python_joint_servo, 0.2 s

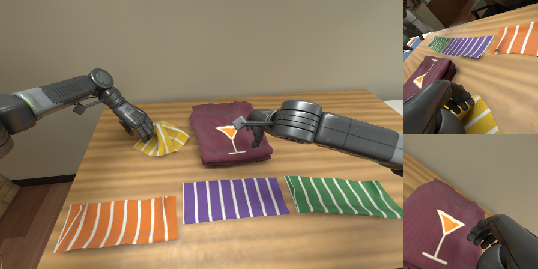R joints 75 51 -72 131 43 -89 74, 451 -155 971, 10 0 -99, 99 1 10, 52, tips 15 13 124, 21 80 126, 4 80 125, -12 81 122, -28 83 109. L joints 92 40 -104 62 134 -82 -102, 519 252 886, -1 0 -100, 43 90 -1, 53, tips 15 -13 124, 21 -81 125, 4 -81 126, -12 -81 122, -28 -83 109. Torso joints 285. Base. Head 0 46. Camera 107 9 1373, 66 -1 -75, 0 -100 1
right.servo_j([1.309, 0.893, -1.253, 2.291, 0.743, -1.548, 1.291])
right.gripper.move(0.052)
right.move_thumb(0.015, 0.013, 0.124)
right.move_index(0.021, 0.080, 0.126)
right.move_middle(0.004, 0.080, 0.125)
right.move_ring(-0.012, 0.081, 0.122)
right.move_little(-0.028, 0.083, 0.109)
left.servo_j([1.603, 0.698, -1.823, 1.074, 2.334, -1.435, -1.776])
left.gripper.move(0.053)
left.move_thumb(0.015, -0.013, 0.124)
left.move_index(0.021, -0.081, 0.125)
left.move_middle(0.004, -0.081, 0.126)
left.move_ring(-0.012, -0.081, 0.122)
left.move_little(-0.028, -0.083, 0.109)
torso.move(0.285)
base.move(0.000, 0.000, 0.000)
head.move(0.000, 0.799)

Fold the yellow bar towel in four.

right.servo_j([1.309, 0.893, -1.253, 2.292, 0.743, -1.549, 1.292])
right.move_middle(0.004, 0.081, 0.125)
right.move_little(-0.028, 0.082, 0.109)
left.servo_j([1.532, 0.666, -1.815, 1.008, 2.320, -1.405, -1.830])
left.move_middle(0.004, -0.081, 0.125)
